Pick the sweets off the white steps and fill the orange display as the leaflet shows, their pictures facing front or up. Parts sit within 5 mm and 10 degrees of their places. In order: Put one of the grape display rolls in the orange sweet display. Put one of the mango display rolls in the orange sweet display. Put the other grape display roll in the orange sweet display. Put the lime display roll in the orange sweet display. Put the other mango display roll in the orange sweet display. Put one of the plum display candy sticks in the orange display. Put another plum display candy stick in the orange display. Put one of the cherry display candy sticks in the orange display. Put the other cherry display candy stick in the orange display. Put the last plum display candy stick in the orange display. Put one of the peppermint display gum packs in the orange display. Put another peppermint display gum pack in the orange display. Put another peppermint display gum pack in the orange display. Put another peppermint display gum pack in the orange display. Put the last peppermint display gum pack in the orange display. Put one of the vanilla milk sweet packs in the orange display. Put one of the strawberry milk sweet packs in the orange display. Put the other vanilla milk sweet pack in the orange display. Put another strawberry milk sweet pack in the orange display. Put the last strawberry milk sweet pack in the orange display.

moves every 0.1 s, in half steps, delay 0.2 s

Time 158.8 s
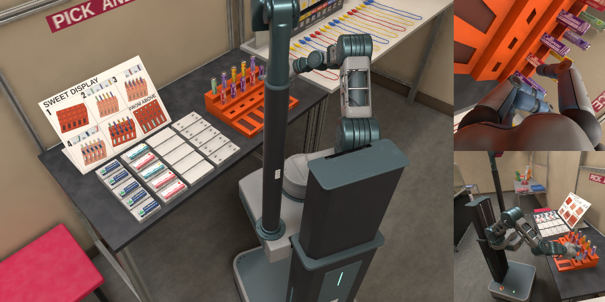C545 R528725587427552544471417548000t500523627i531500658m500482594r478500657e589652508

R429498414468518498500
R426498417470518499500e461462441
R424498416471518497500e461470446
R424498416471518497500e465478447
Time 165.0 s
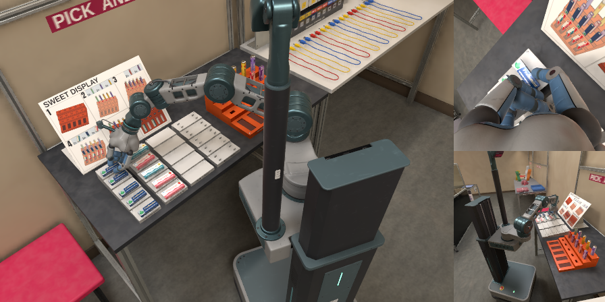C545 R383739478449582474558555560000t500523627i519500661m500482594r482500660e485667494

R500480500
R500462500
R500450500
R500458500
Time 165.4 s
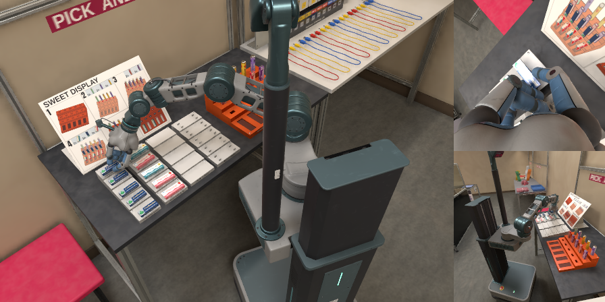C545 R383736478450582474559554560000t500523627i520500662m500482594r483500659e485666494

R500478500
hold
hold
hold
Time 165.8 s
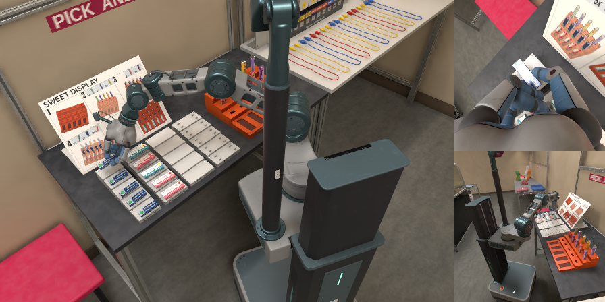C545 R384729478450582474559554560000t500523627i521500662m500482594r484500659e486662494

R516496509504496500500
R534492518510492497500
R558490532514486497500
R576492541519480495500e556476510
R590496549522478494500e567478510
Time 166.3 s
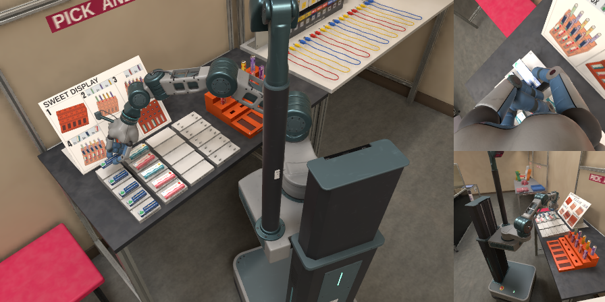C545 R387729479451584476557552563000t500523627i521500662m500482594r484500659e489661494

R596496551523476492500
R597496554523476492500
R596496556525476493500
R597496558525474493500
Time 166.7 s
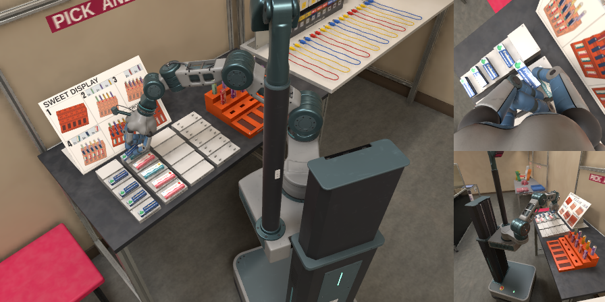C545 R404728489457588482548540578000t500523627i521500662m500482594r484500659e502656496

R597494558525474493500
R595496559525476493500
R593496559525476493500e566478492
R593496559525476493500e565482489
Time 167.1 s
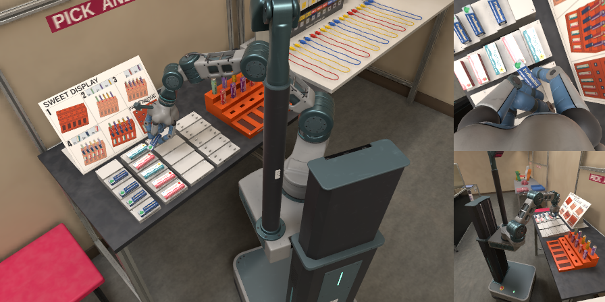C545 R424727501463592490534523591000t500523627i521500662m500482594r484500659e517649496

R594496561525476493500
R593496563525476493500
R591498562525476491500
R591496564525476491500
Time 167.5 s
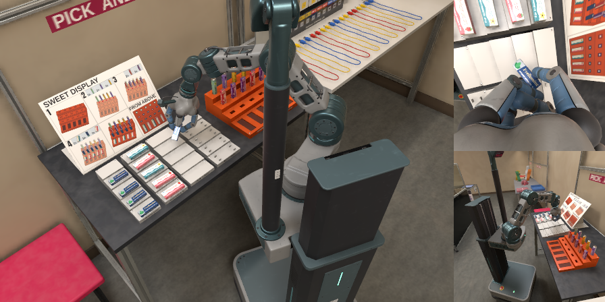C545 R444726514468595501519506598000t500523627i521500662m500482594r484500659e531644494

R591496564525476493500
R590496566525476493500
R590498566525476493500
R588496565525476493500
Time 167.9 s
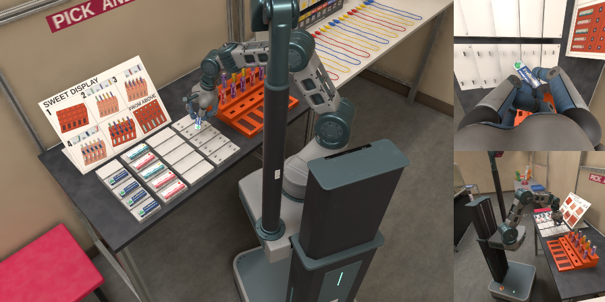C545 R463725528471595512501487599000t500523627i521500662m500482594r484500659e543639491

R589496568525476493500e549494485
R589496568525476493500
R589498568525476493500
R587498569525476493500
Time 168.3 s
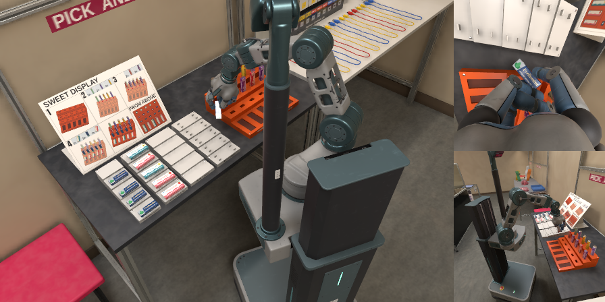C545 R481725542472593524483471594000t500523627i521500662m500482594r484500659e554637489

R586498571525476493500
R586496571524476494500
R585496573524476494500
R584496575524476494500
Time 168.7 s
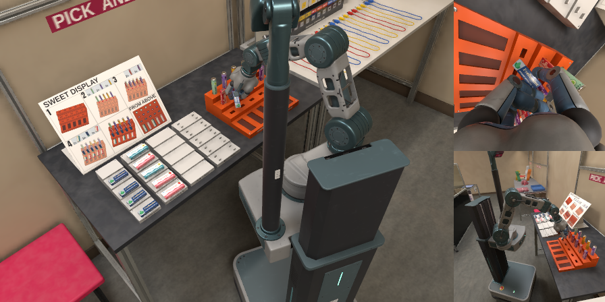C545 R499724557472589535465457583000t500523627i521500662m500482594r484500659e563635487

R582498576525476493500
R581498578525476493500
R577498578524476494500
R570502573523478496500e533524526
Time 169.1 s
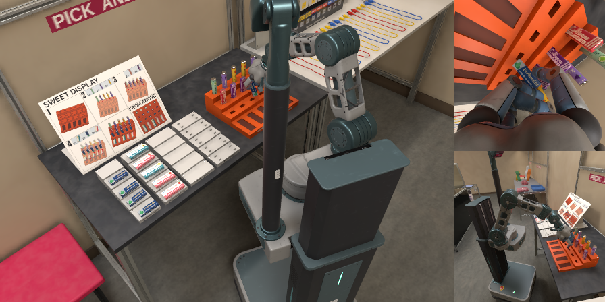C545 R517723572468584544450446567000t500523627i521500662m500482594r484500659e571636489

R557508562519482495500
R534518539512490496500
R509524521
R497520507502500501500
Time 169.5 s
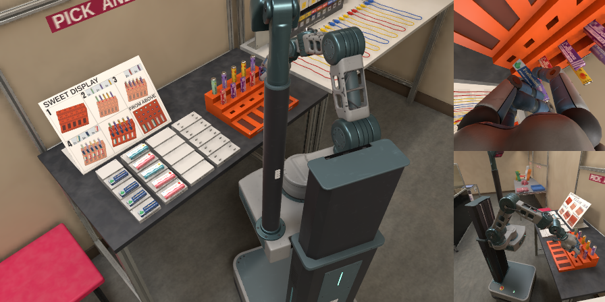C545 R531724588464578552438439549000t500523627i521500662m500482594r484500659e577640494

R497510501
hold
hold
R500500500
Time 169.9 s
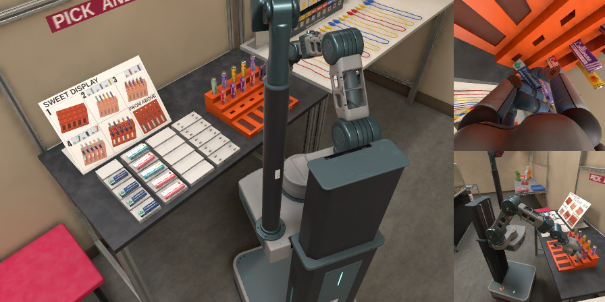C545 R532728590463577553437438547000t500523627i521500662m500482594r484500659e577642497

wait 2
R499502502497492503500
R502502501493486506500
R506504502488480508500
R507504503488478508500
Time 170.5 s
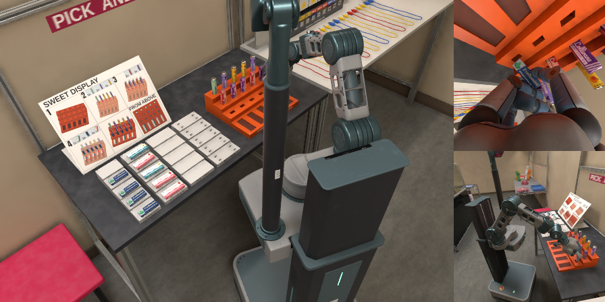C545 R532728590462577552437438546000t500523627i521500662m500482594r484500659e577642498

R505504504488480508500
R504504501491484507500
R502506501494490504500
R500506500
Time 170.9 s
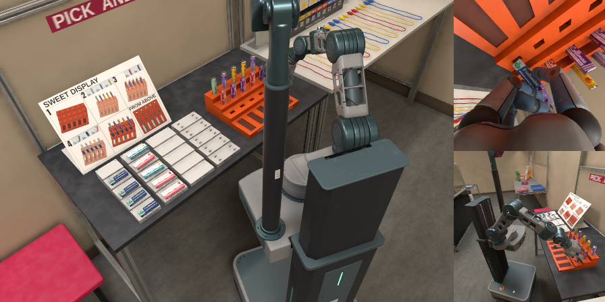C545 R533729591452578539434438542000t500523627i521500662m500482594r484500659e581645504

R497504501
R496502500
R496502499502500505500
R499504497506502513500
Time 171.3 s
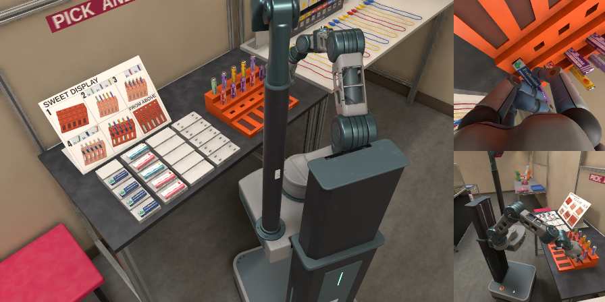C545 R533730591449578535433438541000t500523627i521500662m500482594r484500659e582647507

R510508496507502525500
R518512492510502534500
R525516493512502539500
R522518494513502537500
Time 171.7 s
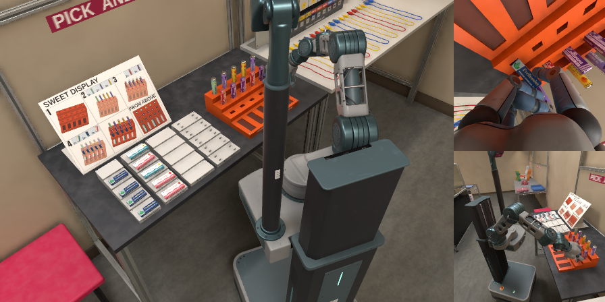C545 R533730590442572538439431539000t500523627i521500662m500482594r484500659e584649507

R515522495507502525500
R508524497
R503516499
hold
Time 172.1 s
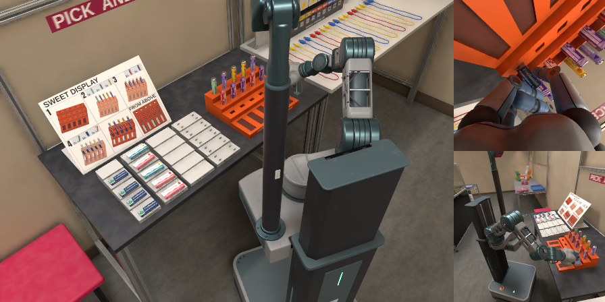C545 R537734589428554544458416535000t500523627i521500662m500482594r484500659e593656510

hold
hold
Ri509500500r494500500
Ri508500500r492500500
